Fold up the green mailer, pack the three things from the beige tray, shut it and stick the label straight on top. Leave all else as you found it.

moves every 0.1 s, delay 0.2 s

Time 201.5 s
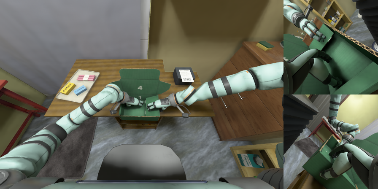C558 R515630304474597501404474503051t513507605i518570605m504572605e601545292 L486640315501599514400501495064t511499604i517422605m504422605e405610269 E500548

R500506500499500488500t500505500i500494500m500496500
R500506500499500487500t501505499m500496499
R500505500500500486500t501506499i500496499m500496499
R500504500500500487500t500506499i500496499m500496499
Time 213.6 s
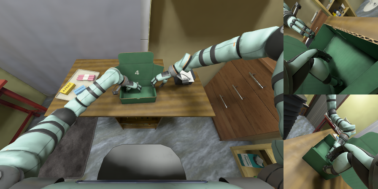C558 R522621339483598499402483495024t513521604i518558605m504558605e582531300 L484639343500599514400501491068t512501604i519419605m504421605e413602283 E500548

R500510500 Li499501500
R501513500m500501502 Lt502497501i499502500
R501514500 Lt503497501i500503500
R501513500m499501503 Li500504500
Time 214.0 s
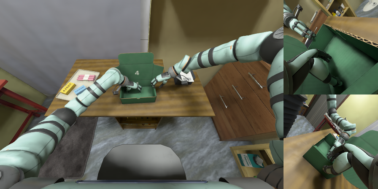C558 R522623340481598499402481495024t513521604i518557605m504557603e582534302 L484640344499599514400501491069t511501605i519417605m504421605e414602284 E500548

Ri500501501m499501504 Lt504497500
Li500505501
Rm499502505 Lt505496500i499506501
R501508500 L499505501i499507501
R502497500i500502501m500503506 L499499501t506496500
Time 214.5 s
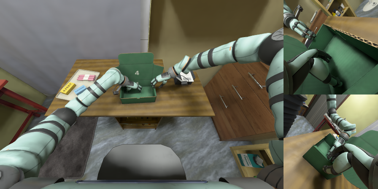C557 R522623340481598499402481495023t513521604i518557605m503557603e582535302 L485640344499599514400501491069t511501604i518417604m503422605e414602285 E500548

R508488504499501499500 L503494501501499501500i499508501
R524485511498504504500m500503503e518502493 L515493500504497501500i500507501
R538485516497506507500i500499499m500499498e526511490 L526494497505496501500t499501501i500502501
R543486520497506508500m500498497 L529495496506496501500t497502500i500497500
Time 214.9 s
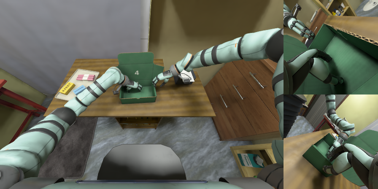C558 R525619340480598498402480496026t513521604i518558606m503559609e583532299 L486638342499599515401500490062t516498604i517424605m504421605e414602282 E500548

R538487526497506509500 L525498497505497500500t497502500
R524487533497506509500 L514505499503499500500
R507488535497505508500m500500499 L504509499t499501500
R487491530498504506500 L500509499i500499500
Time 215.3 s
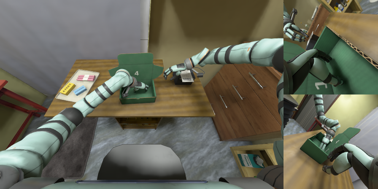C558 R541614352467594496406467506024t513521604i518557605m503558606e591538296 L496638343497598522401500485065t514499605i517422606m504421605e420604284 E500548

R471494518499503504500 L498509499
R464498503500502502500 Li501498500
R470501491501501501500 Li502498500
R488501481503501500500
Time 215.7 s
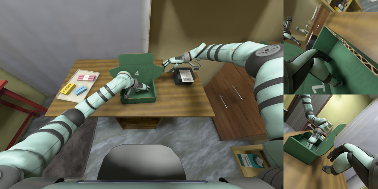C558 R535611363459591495409460512024t513521604i518557605m503558605e584547302 L498640343498597523401501485065t512500605i516423605m504421605e422605284 E500548

R500500475505502500500e523483489 Li503498500
R499500473505502500500
R493501473504501499500i500500501 Li503497500
R488501475504501499500 Li504497500
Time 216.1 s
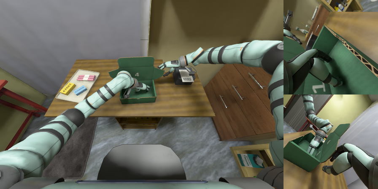C558 R529611354459591502410459512024t513521604i517557605m503558605e589541299 L498640343498597523401502485066t512500605i516423605m504421605e422605284 E500548

R483501479505501500500i501502501
R477501486505501500500 Li504496500
R481501487504501500500t500496500i501507500m500504500
R496503478t500490500i500511500m501513501 Lt500499500
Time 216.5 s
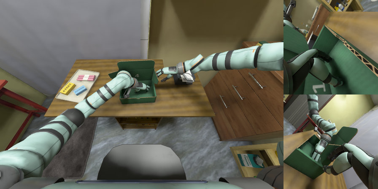C558 R524612345460591510410459512023t513521604i517556606m503557605e596537294 L498640343498597523401502485066t513500605i517423605m504421605e421605284 E500548

R509503471t500486500i500514500m501519500 Li504495500
R511504466t500483500i500516500m501524499
R504504470500499497500m501522498 L499506500
R496502484501499492500m500508499 L499500500i504496499e503501500
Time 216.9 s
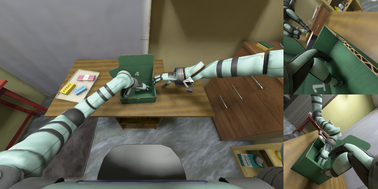C558 R523613334460591513410459511048t513510605i518570606m504571605e602538290 L498640343498597523401502484065t513500605i517422606m504421605e422605284 E500548

R489499495503499488500m499497501 L494490499499501501500
R487496498504498486500m499494501 L484476497497501498500i503497499
R486495498504498486500m500495501 L474466494497502496500i498501500
R486496497504499486500m500498500 L469464491496503495500i497503501
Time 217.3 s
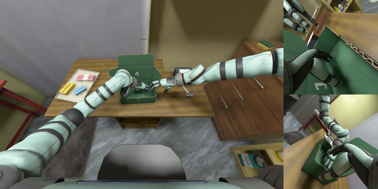C558 R521614327472595515405471509068t513500605i518578606m504582605e602533288 L496636342498598521401501485067t513499605i521418605m504421605e420604282 E500548

R486496497504499486500m500499500 L467466491496502495500
R486497498504499486500 L466470492496502495500
R482499500503499488500 L464477492495503495500
R471502504502499493500 L461487493495503495500e475494487
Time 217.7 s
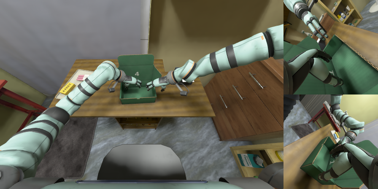C558 R516613327493598520401491506066t513500605i518578606m504579605e589521293 L483622339506598516401508488066t513499605i518421606m504421605e408599283 E500548

R463507507501500498500 L457494494496502495500e477497483
R463511508 L454498495496502495500e476496483
R467515510 L452500498496501495500e479495484
R471522515 L452502504496499493500
